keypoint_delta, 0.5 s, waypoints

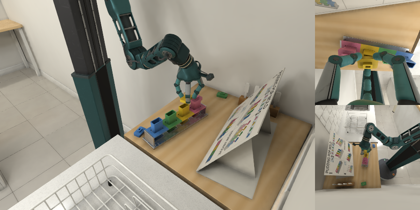R 106 491 725, 3 100 -1, -94 2 -34, 38, tips 0 -25 151, 21 12 150, -29 16 153. Base. Camera 1549, -3 59 81, 100 5 0

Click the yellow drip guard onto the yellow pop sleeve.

R491504498483501491505499517t500509497i489494495m519489492 B500500499
